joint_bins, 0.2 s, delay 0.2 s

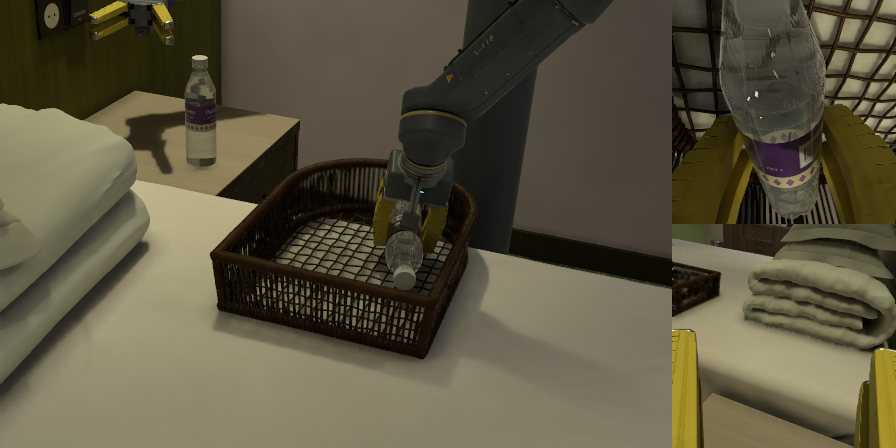R joints 25 38 -35 53 -52 73 -137, 638 -316 199, 49 87 -7, 87 -49 2, 110. L joints 62 50 -120 85 112 -38 -91, 428 343 39, -11 -33 -94, 84 -53 9, 52. Camera 1139 1347 686, -45 -77 -46, -87 48 5

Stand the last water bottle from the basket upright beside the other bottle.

128 128 128 128 128 128 128 255 147 136 120 148 123 122 144 92
